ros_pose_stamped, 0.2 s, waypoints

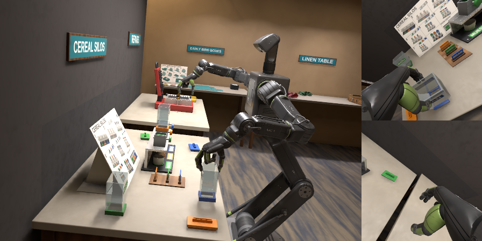R 470 -397 294, -1 -1 -100, 100 1 -1, 67, tips 15 5 124, 24 88 125, 6 88 125, -10 40 66, -21 39 59. L 319 633 152, 0 1 -100, -100 -4 0, 53, tips 15 -12 125, 24 -80 126, 7 -80 125, -10 -40 60, -21 -40 54. Base. Camera 410 1847 605, 3 -97 -22, -99 -6 10
right_pose: {position: {x: 0.4702, y: -0.3974, z: 0.2940}, orientation: {x: -0.705, y: -0.709, z: 0.007, w: 0.002}}
right_gripper: {position: 0.0675}
right_thumb: {thumb_x: 0.0148, thumb_y: 0.0055, thumb_z: 0.1244}
right_index: {index_x: 0.0239, index_y: 0.0879, index_z: 0.1254}
right_middle: {middle_x: 0.0064, middle_y: 0.0880, middle_z: 0.1252}
right_ring: {ring_x: -0.0100, ring_y: 0.0403, ring_z: 0.0660}
right_little: {little_x: -0.0214, little_y: 0.0387, little_z: 0.0593}
left_pose: {position: {x: 0.3192, y: 0.6329, z: 0.1520}, orientation: {x: -0.720, y: 0.694, z: 0.005, w: 0.004}}
left_gripper: {position: 0.0529}
left_thumb: {thumb_x: 0.0153, thumb_y: -0.0124, thumb_z: 0.1245}
left_index: {index_x: 0.0235, index_y: -0.0804, index_z: 0.1256}
left_middle: {middle_x: 0.0066, middle_y: -0.0803, middle_z: 0.1251}
left_ring: {ring_x: -0.0096, ring_y: -0.0399, ring_z: 0.0598}
left_little: {little_x: -0.0207, little_y: -0.0397, little_z: 0.0542}
base: {forward: 0.0000, left: 0.0000, turn_left: 0.000}

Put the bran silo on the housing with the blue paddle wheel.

right_pose: {position: {x: 0.4701, y: -0.3982, z: 0.2937}, orientation: {x: -0.705, y: -0.709, z: 0.002, w: -0.001}}
right_gripper: {position: 0.0674}
right_thumb: {thumb_x: 0.0149, thumb_y: 0.0051, thumb_z: 0.1244}
right_index: {index_x: 0.0238, index_y: 0.0881, index_z: 0.1254}
right_middle: {middle_x: 0.0064, middle_y: 0.0883, middle_z: 0.1252}
right_little: {little_x: -0.0212, little_y: 0.0386, little_z: 0.0592}
left_pose: {position: {x: 0.3572, y: 0.5424, z: 0.2262}, orientation: {x: -0.720, y: 0.694, z: 0.006, w: -0.004}}
left_gripper: {position: 0.0388}
left_thumb: {thumb_x: 0.0162, thumb_y: -0.0306, thumb_z: 0.1223}
left_index: {index_x: 0.0235, index_y: -0.0714, index_z: 0.1250}
left_middle: {middle_x: 0.0064, middle_y: -0.0713, middle_z: 0.1230}
left_ring: {ring_x: -0.0096, ring_y: -0.0409, ring_z: 0.0568}
left_little: {little_x: -0.0207, little_y: -0.0397, little_z: 0.0522}
base: {forward: 0.0001, left: -0.0005, turn_left: 0.000}
